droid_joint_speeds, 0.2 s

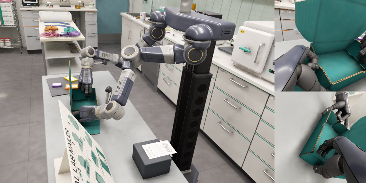R joints 23 40 -36 77 52 -89 -66, 536 -110 896, 13 -7 -99, 13 99 -5, 27, tips 15 33 125, 24 75 125, 7 74 126, -10 40 66, -21 40 59. L joints -27 76 120 74 -25 -88 -67, 561 87 890, -9 -75 -65, -98 19 -8, 85, tips 15 12 122, 21 -42 64, -3 -134 118, -10 -38 59, -24 -75 109. Torso joints 610. Base. Camera 692 1060 1519, -33 -83 -46, -94 34 7

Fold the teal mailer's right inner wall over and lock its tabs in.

[0.04, -0.05, 0.05, 0.01, 0.09, 0.04, -0.09, 1.00, 0.015, 0.116, -0.054, -0.007, -0.066, -0.015, -0.003, -0.064, -0.022, 0.000, 0.001, -0.014, -0.001, 0.000, -0.010, 0.00, 0.00, 0.00, 0.00, 0.00, 0.00, 0.00, 0.27, 0.000, 0.000, 0.000, 0.000, 0.000, 0.000, 0.000, 0.000, 0.000, 0.000, 0.000, 0.000, 0.000, 0.000, 0.000, 0.000, 0.000, 0.000, 0.00]
